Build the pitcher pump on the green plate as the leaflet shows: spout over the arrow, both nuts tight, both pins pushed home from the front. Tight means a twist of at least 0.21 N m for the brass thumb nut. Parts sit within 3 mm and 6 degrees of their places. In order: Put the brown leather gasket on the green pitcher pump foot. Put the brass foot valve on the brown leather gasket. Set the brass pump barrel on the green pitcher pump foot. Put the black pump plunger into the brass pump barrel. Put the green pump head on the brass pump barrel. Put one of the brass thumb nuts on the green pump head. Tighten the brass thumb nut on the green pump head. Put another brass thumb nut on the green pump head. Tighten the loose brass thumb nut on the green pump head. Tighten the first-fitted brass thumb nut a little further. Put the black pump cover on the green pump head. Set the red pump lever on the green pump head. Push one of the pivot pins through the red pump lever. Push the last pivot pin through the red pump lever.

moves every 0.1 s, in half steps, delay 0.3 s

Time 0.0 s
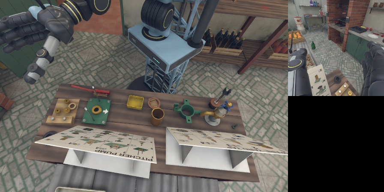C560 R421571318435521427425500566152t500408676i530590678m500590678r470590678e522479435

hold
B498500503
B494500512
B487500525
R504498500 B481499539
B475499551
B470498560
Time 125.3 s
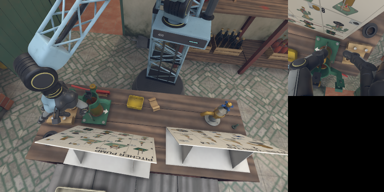C560 R430648313500600500401500488038t500468677i530625657m500529678r470625657e504526386

R544500528500492500500t500499500
R553506532500482500500
R544514528500460500500
R527522517502444501500
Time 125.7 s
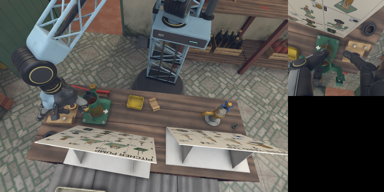C560 R433645316500600500401499488036t500469676i530625657m500529678r470625657e507520389

R510522507503444499500
R504518502503456499500
R500508500500476500500
R500502500500490500500
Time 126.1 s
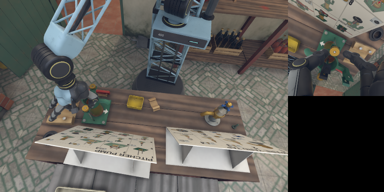C560 R441648321499600500409499459037t500469676i530625657m500529678r470625657e507517393

hold
hold
hold
R498502499t500503500m500497500
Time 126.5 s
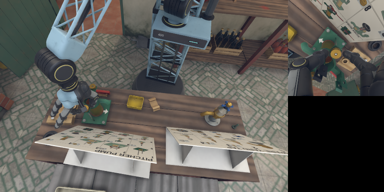C560 R441649321499600500416500445037t500469676i530625657m500529678r470625657e506517393

Rt500505500m500496500
R500502500m500496500
Rt500505500m500496500
Rt500499500m500496500
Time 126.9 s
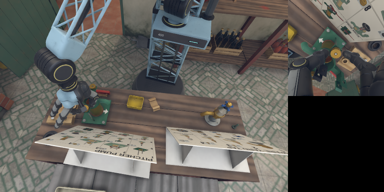C560 R441650321499600500416500446033t500471676i530625657m500527678r470625657e506517393

Rm500496500
Rt500506499i500499501m500493498r500499501
R500500500500502500500t500517495i500493506m500478491r500493506
R500500500500508500500t500526490m500464482
R500500500500516500500t500526489i500492506m500462480r500492506
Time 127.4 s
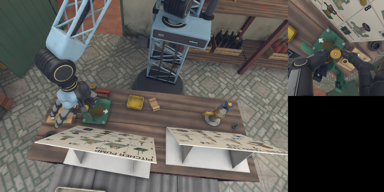C560 R441650321499600500416500446027t500472676i530625657m500523678r470625657e506517393

R500500500500528500500t500527488i500492506m500461480r500492506
R500498500500540500500i500492506r500492506
R500498500498548499500i500492505r500492505
R500498500498552499500i500492505r500492505
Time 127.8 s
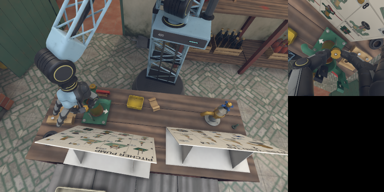C560 R441650321500600500411500455022t500475675i530616664m500521677r470616664e507518392

R500498500500552500500i500492505r500492505
R500498500500546500500i500492505r500492505
R500498500500536500500i500492505r500492505
R500498500500524500500t500520492i500495502m500470486r500495502
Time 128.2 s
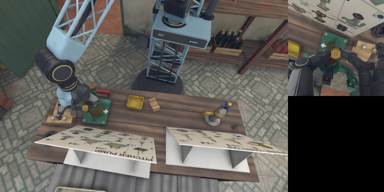C560 R441650321500600500401500488022t500476675i530606671m500521677r470606671e510518390

Rt500507498i500502499m500489497r500502499
Rt500499500i500505497m500500501r500505497
Ri500505497m500501500r500505497
R500500500500500500500
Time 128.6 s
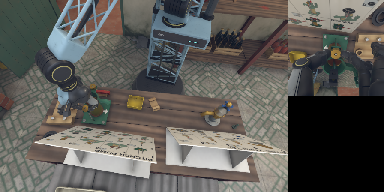C560 R441650321500600500400500507023t500475675i530599674m500522677r470599674e512518388

Rt500500499m500500499
Rt500498499m500502499
Rt500496499m500503499
Rt500496500m500503500
Rt500498500i500506497m500503500r500506497
R500500500500498500500t500499501i500512492m500502501r500512492
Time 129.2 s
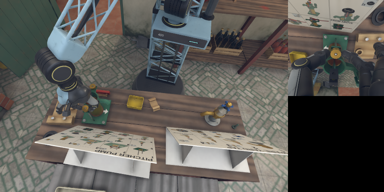C560 R441650321500600500400500507029t500472675i530604672m500525677r470604672e512518388

R500500500500482500500i500514490m500502501r500514490
R500500500500462500500i500513490r500513490
R500500500500438500500i500509493r500509493
R500500500500422500500t500501500i500507495m500498500r500507495
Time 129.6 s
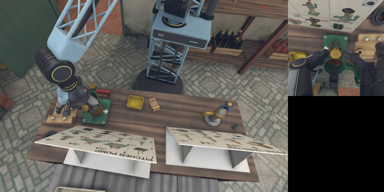C560 R441650321500600500400500506035t500469675i530612667m500528678r470612667e511518389

R500498500500428500500t500505500m500495500
R500498500500446500500m500495500
R500498500500472500500t500505500m500495500
R501500498500490500500t500505500m500495500
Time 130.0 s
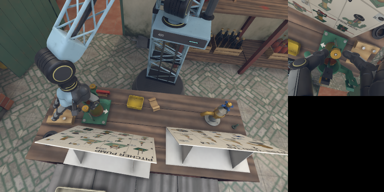C560 R441650321500600500408500462035t500469676i530624657m500528678r470624657e507518392

Rt500499500m500495500
Rt500505498i500498501m500492497r500498501
Rt500516494i500495504m500477490r500495504
Rt500526489i500493506m500465482r500493506
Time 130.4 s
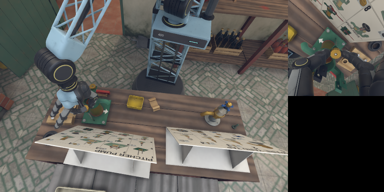C560 R441650320500600500416500446026t500473676i530625657m500522679r470625657e506517393

R501500503500508500500t500528488i500492506m500462480r500492506
R499498502500516500500i500492506r500492506
R500498500500528500500i500492506r500492506
R500498500500540500500i500492505r500492505
R500498500500550500500i500492505m500462480r500492505
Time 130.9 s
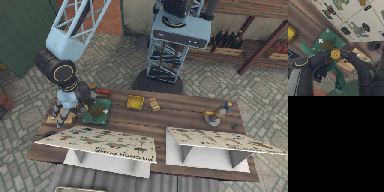C560 R441650321500600500414500449022t500475675i530616664m500521677r470616664e506517393

R499498502500552500500i500492505r500492505
R499498502500550500500i500492505r500492505
R499498502500546500500i500492505r500492504
R499498502500536500500i500493504r500493504
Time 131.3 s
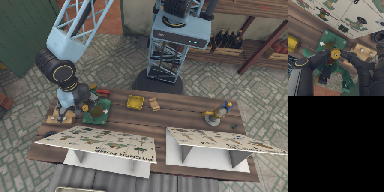C560 R441650321500600500403500475022t500475675i530607670m500521677r470607670e509518390

R500498500500524500500t500520492i500497501m500470486r500497502
R500498500500512500500t500507498i500502499m500489497r500502499
Rt500499500i500504498m500500501r500504498
Ri500504498m500501500
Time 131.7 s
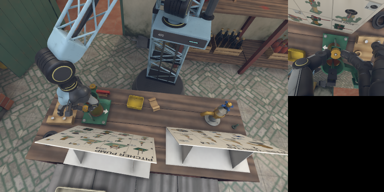C560 R441650321500600500400500504022t500475675i530598675m500521677r470598675e512518388

hold
Rt500500499m500500499
Rt500498499m500502499
Rt500496499m500504499
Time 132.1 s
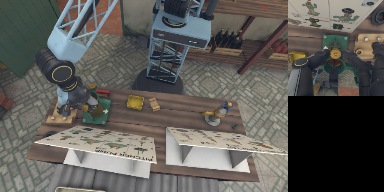C560 R441650321500600500400500507027t500473676i530602673m500523678r470601673e512518388

Rt500496500
Ri500506496m500504500r500507496
R500500500500498500500t500499501i500514491m500502501r500515491
R500500500500482500500i500516489m500502501r500515490
R500500500500462500500i500514490r500511492
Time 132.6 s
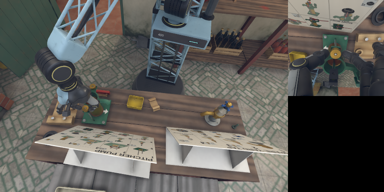C560 R441650321500600500400500507034t500469675i530603672m500527677r470603673e512518388

R500500500500438500500i500510492r500505496
R500500500500426500500r500505496
R502498501500446500500i500504497r500505496
Rr500505495
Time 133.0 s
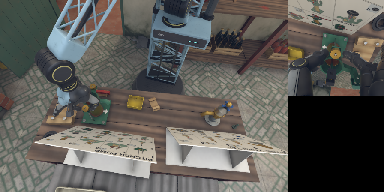C560 R441650321499600500401499483037t500469676i530621660m500529678r470618663e510518390

R500498500500496500500
Rr500505496
hold
R500500500500492500500t500503500m500497500r500504496
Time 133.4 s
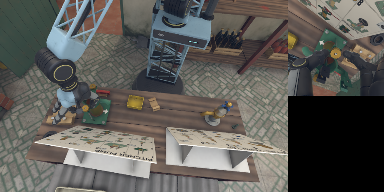C560 R441650321499600500409499460037t500469676i530625657m500529678r470620661e508517392

R500500500500474500500t500505500m500495500
R500500500500470500500r500502498
R500500500500482500500t500505500m500495500
Rt500499500m500495500
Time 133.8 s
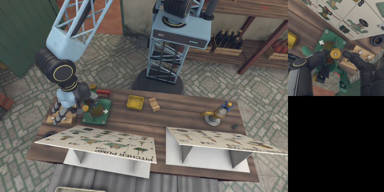C560 R441650321499600500412500453032t500471676i530625657m500526678r470621660e507517392

R500500500t500499500m500495500
Rt500506498m500492497r500503498
Rt500517494i500496503m500478491r500499500
Rt500527489i500492506m500465482r500495504
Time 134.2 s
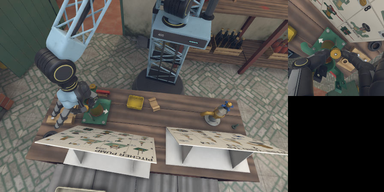C560 R441650320499600500416499446027t500472676i530625657m500522678r470622660e506517393

Rt500527489i500492506m500462480r500492506
R500498500500504500500t500527489i500492506m500461480r500492506e494498504
R500498500500510500500i500492506r500492506e496500503
R500498500500522500500i500492505r500492505
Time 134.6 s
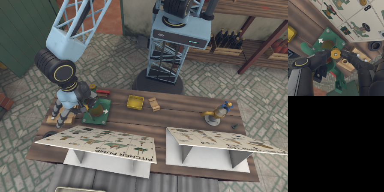C560 R441650321499600500416500446022t500475675i530618662m500521677r470618663e506517393

R500498500500534500500i500492505r500492505
R500498500500544500500i500492505r500492505
R500498500500550500500i500492505r500492505
R499498502500552500500i500492505r500492505
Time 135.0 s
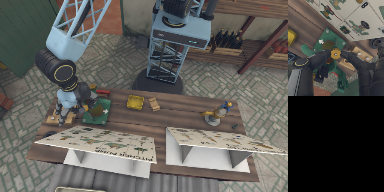C560 R441650321499600500409499458022t500476675i530608669m500521677r470608669e507517393

R499498502500550500500i500493504r500494503
R499498502500542500500
R499498502500530500500
R500498500500518500500t500514495i500500499m500479492
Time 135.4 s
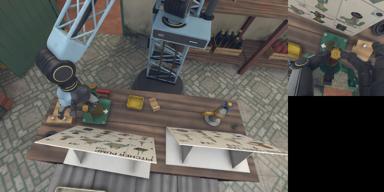C560 R441650321499600500400499492022t500476675i530599675m500521677r470599675e510518390

Rt500501500i500502499m500499500r500501500
Rt500499500i500502499m500501500
Rr500501500
Rt500500499m500500499
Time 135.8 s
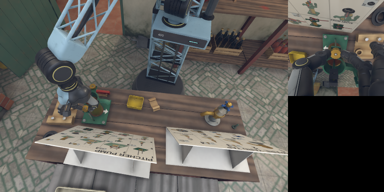C560 R441650321499600500400499507024t500475675i530597675m500522678r470598675e511518389

Rt500500499
Rt500496500i500502499m500504500r500502499
Rt500495500i500513492m500506500r500513492
Rt500495500i500516490r500519488
Rt500498500i500516489r500518487
R500500500500490500500i500513490r500511491
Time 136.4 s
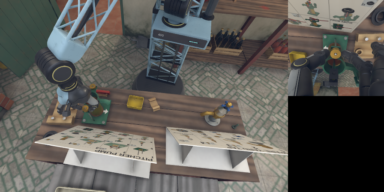C560 R441650321499600500400499507033t500470675i530602673m500526678r470602673e511518389

R500500500500474500500i500510492r500505496
R500500500500450500500i500507495
R500500500500428500500i500504497
R500500500500424500500t500503500m500497500r500506495
